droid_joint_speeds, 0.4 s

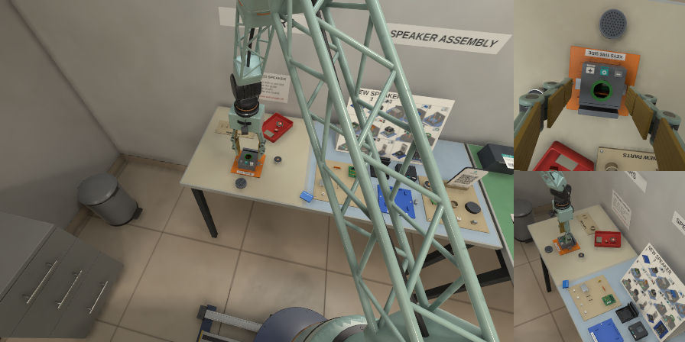R joints -32 55 101 0 24 32, 705 417 98, 0 0 -100, 0 100 0, 88. Torso joints 282. Base. Camera 50 227 901, 57 13 -81, 23 -97 0

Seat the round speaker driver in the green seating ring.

[0.22, -0.03, 0.06, -0.01, -0.04, 0.20, 0.50, 0.000, 0.000, 0.000, 0.000]
